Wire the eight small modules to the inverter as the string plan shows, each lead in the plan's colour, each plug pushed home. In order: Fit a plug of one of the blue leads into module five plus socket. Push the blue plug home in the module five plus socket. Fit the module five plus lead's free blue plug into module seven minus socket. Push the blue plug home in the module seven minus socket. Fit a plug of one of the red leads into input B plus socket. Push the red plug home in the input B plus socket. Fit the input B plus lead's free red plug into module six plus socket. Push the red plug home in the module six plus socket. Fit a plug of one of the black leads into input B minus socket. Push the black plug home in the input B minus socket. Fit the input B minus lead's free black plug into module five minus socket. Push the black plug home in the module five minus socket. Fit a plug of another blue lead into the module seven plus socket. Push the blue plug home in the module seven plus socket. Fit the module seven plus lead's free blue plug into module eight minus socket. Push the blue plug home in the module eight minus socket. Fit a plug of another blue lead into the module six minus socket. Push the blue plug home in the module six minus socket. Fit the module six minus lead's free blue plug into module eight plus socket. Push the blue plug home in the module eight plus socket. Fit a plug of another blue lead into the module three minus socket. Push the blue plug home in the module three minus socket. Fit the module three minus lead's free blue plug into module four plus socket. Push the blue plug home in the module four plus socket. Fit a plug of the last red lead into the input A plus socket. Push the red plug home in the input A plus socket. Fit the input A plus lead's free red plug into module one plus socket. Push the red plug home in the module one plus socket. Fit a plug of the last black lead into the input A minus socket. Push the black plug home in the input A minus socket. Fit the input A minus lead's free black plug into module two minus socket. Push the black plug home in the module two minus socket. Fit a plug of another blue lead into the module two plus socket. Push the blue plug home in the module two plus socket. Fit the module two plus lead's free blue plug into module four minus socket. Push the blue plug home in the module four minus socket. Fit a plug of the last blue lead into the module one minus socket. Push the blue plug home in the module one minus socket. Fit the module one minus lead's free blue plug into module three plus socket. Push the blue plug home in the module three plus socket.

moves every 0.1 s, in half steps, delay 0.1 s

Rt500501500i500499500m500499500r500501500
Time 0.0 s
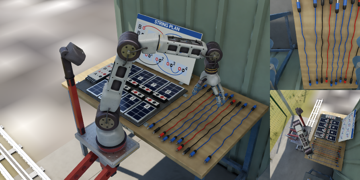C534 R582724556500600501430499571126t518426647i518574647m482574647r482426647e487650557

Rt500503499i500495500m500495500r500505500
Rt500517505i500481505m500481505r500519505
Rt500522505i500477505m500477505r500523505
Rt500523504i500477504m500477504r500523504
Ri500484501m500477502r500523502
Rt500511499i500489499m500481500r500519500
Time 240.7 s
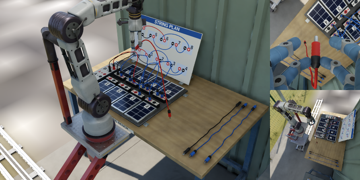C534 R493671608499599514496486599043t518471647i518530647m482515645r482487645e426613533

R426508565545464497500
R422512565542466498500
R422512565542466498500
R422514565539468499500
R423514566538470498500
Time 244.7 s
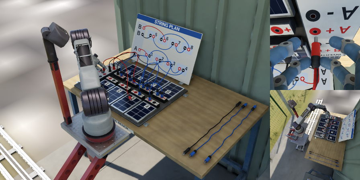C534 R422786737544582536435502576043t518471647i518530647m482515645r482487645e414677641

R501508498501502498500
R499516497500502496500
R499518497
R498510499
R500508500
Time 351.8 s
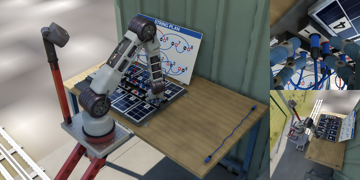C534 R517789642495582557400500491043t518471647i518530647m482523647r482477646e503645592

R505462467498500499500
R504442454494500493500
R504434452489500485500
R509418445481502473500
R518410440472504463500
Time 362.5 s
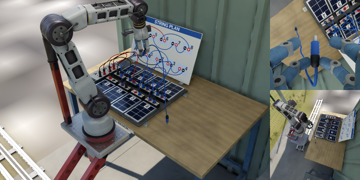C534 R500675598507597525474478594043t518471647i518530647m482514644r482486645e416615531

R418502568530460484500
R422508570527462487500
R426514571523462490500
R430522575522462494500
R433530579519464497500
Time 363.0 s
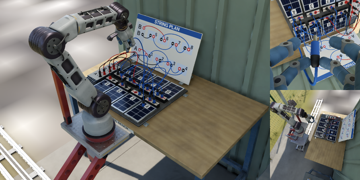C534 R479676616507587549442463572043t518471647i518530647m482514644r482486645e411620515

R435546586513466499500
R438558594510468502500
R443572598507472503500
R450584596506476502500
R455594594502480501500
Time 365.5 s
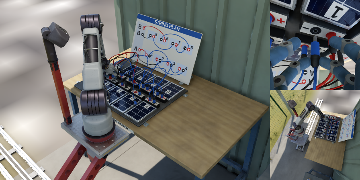C534 R444786713520582553406500534043t518471647i518530647m482514644r482486645e435652630

hold
hold
hold
hold
R498508499
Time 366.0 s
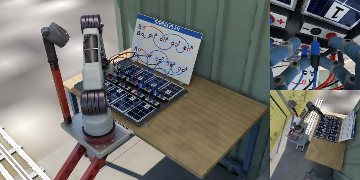C534 R444786713520582554406500534043t518471647i518530647m482514644r482486645e435653630

R496516500501500498500
R496516500
R498510499
R501508498
R500508500
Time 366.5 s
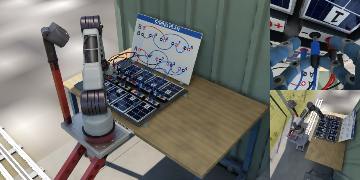C534 R443789712520582554406501534043t518471647i518530647m482514644r482486645e434654632

R500508500
R500506500
R500504500
hold
hold
R502506501
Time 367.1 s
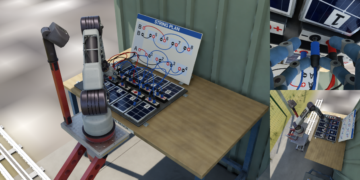C534 R443790712520582554406501534043t518471647i518530647m482514644r482486645e434656633

R502512501
R500516500
R500516500
R500514500
hold
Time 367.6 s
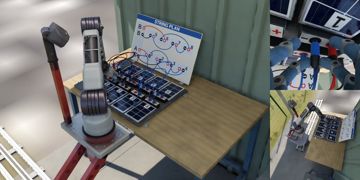C534 R444792713520582554406501534043t518471647i518530647m482513644r482486644e434657634

hold
hold
Rm500511500r500489500
Rm500509498r500491498
Rm500509498r500491498
Rm500509500r500491500
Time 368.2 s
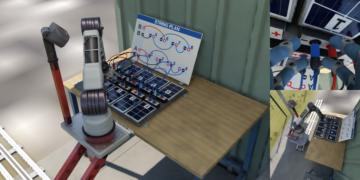C534 R444793713520582554406501534043t518471647i518530647m482520643r482479643e434658634

Rm500504503r500497503
Rm500501504r500500504
Rm500498503
Rr500503501
hold
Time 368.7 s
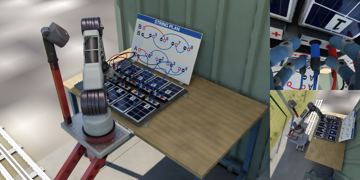C534 R444793713520582554406501534043t518471647i518530647m482524646r482476646e434658634

hold
R501480503
R502464505501500503500
R501468503
hold
R500500500
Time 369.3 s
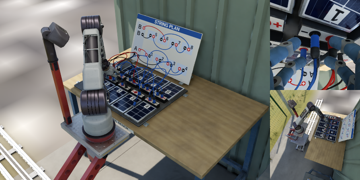C534 R444788713519582554406499534043t518471647i518530647m482523646r482477646e435654632

hold
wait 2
Rm500486499r500513500
Rm500480493r500520493
Rm500480493r500520493
Rm500481491r500519491
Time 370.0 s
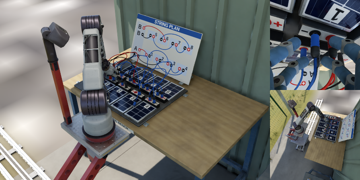C534 R444788713519582554406499534043t518471647i518530647m482514645r482486646e435654632

Rm500482490r500518490
hold
Rm500482490
Rr500518490
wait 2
R500506500
R499516502
R499524502
R500530500
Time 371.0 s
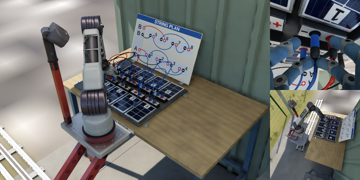C534 R444789714519581555406499534043t518471647i518530647m482509642r482491643e435655632

R499532497
R500534496
R499530493
R499526493
R499510491
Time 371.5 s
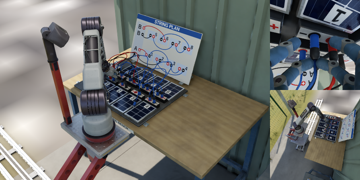C534 R444791715520580556406499534043t518471647i518530647m482508641r482490641e435657634

R497496490
R497494490
hold
hold
hold
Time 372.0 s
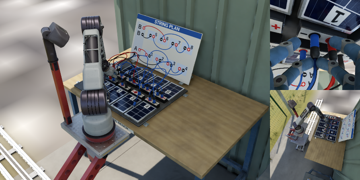C534 R444790714519581555406499534043t518471647i518530647m482509642r482491642e435656633

hold
hold
Rm500506500r500495499
Rm500510499r500491498
Rm500509498
Rm500514502r500486502
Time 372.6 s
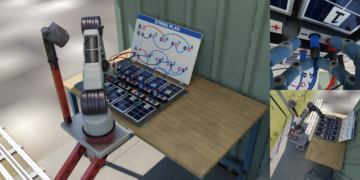C534 R444790713519582554406499534043t518471647i518530647m482512641r482488641e435656633

Rm500509504r500491504
Rm500504504r500496504
Rm500501504r500499504
hold
hold
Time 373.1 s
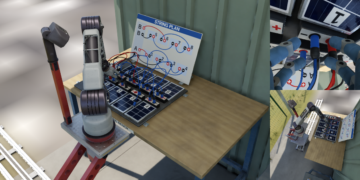C534 R444790713519582554406499534043t518471647i518530647m482523645r482477645e435656633

hold
Rr500501500
hold
R499496497
R495482485
R489464468497498501500
R485450453495492502500
R484442444493486508500
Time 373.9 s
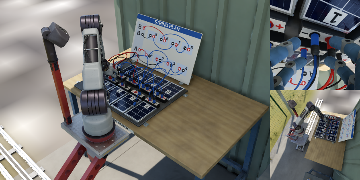C534 R443786710519582554406499534043t518471647i518530647m482523647r482477646e434652630

R481432430486472514500
R485424416478462517500
R495420405471456514500
R511424403468456511500
R537432403465460505500
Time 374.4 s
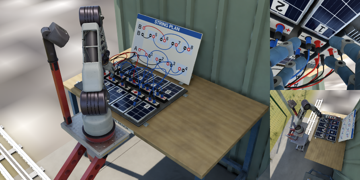C534 R438768692497590544401492509043t518471647i518530647m482523647r482477646e440633611

R557442407463464500500
R578454415457468493500
R592462423453470487500
R598470430449472481500
R597472436448472479500
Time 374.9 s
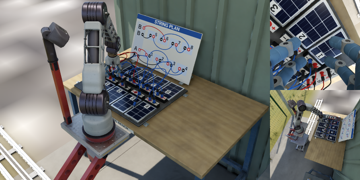C534 R452755668490599510402492481043t518471647i518530647m482523647r482477646e448624597

R592476445448474474500
R582478452449478473500
R566482460454482475500
R551486469461486480500
R537490478472490484500
